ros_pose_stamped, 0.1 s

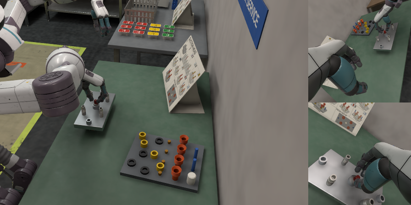R 521 189 129, 1 0 -100, 100 9 1, 16, tips 21 40 153, 34 79 154, 9 75 154. L 453 579 303, 0 0 -100, -71 71 0, 50, tips 21 -23 153, 30 -93 155, 6 -94 154. Base. Camera 888 -952 981, -6 81 -59, 99 12 6
right_pose: {position: {x: 0.5208, y: 0.1894, z: 0.1289}, orientation: {x: 0.675, y: 0.738, z: 0.004, w: 0.005}}
right_gripper: {position: 0.0161}
right_thumb: {thumb_x: 0.0211, thumb_y: 0.0405, thumb_z: 0.1528}
right_index: {index_x: 0.0339, index_y: 0.0788, index_z: 0.1543}
right_middle: {middle_x: 0.0090, middle_y: 0.0752, middle_z: 0.1542}
left_pose: {position: {x: 0.4526, y: 0.5786, z: 0.3031}, orientation: {x: -0.382, y: 0.924, z: 0.000, w: 0.001}}
left_gripper: {position: 0.0498}
left_thumb: {thumb_x: 0.0213, thumb_y: -0.0230, thumb_z: 0.1532}
left_index: {index_x: 0.0297, index_y: -0.0928, index_z: 0.1546}
left_middle: {middle_x: 0.0060, middle_y: -0.0936, middle_z: 0.1543}
base: {forward: 0.0000, left: 0.0000, turn_left: 0.000}

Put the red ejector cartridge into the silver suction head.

right_pose: {position: {x: 0.5342, y: 0.1801, z: 0.1579}, orientation: {x: 0.672, y: 0.741, z: 0.004, w: 0.005}}
right_gripper: {position: 0.0378}
right_thumb: {thumb_x: 0.0211, thumb_y: 0.0285, thumb_z: 0.1528}
right_index: {index_x: 0.0339, index_y: 0.0898, index_z: 0.1543}
right_middle: {middle_x: 0.0090, middle_y: 0.0882, middle_z: 0.1542}
left_pose: {position: {x: 0.4524, y: 0.5783, z: 0.3030}, orientation: {x: -0.382, y: 0.924, z: 0.000, w: 0.001}}
left_gripper: {position: 0.0493}
left_thumb: {thumb_x: 0.0213, thumb_y: -0.0231, thumb_z: 0.1532}
left_index: {index_x: 0.0297, index_y: -0.0928, index_z: 0.1547}
base: {forward: -0.0002, left: -0.0001, turn_left: 0.000}
